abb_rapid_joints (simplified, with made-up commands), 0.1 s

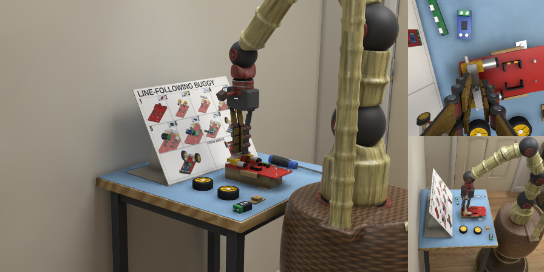R joints 11 -5 28 115 0 42 88, 433 -81 95, -1 0 -100, -99 17 1, 14. Torso joints 130. Camera -536 1262 534, 62 -75 -24, -77 -64 1
MoveAbsJ [11.5,-5.3,28.1,115.4,-0.1,42.2,88.2], v10, fine, tool0;
g_MoveTo 14.0;
Set_torso [129.9];

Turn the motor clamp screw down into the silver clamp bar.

MoveAbsJ [11.4,-5.2,28.2,115.1,0.2,41.9,58.1], v20, fine, tool0;
